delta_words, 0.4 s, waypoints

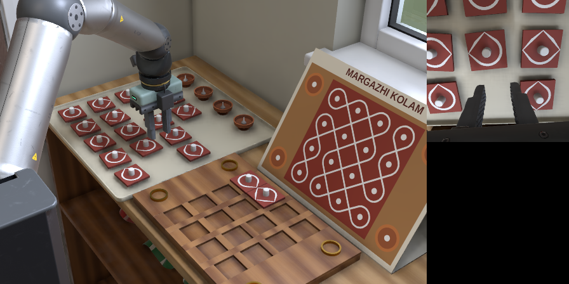R -127 776 1195, 1 100 0, 79 -1 62, 31. Camera 851, 0 56 83, 100 0 0

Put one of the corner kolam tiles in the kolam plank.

R left 34 down 10 away 25 ccw 1 tipleft 1
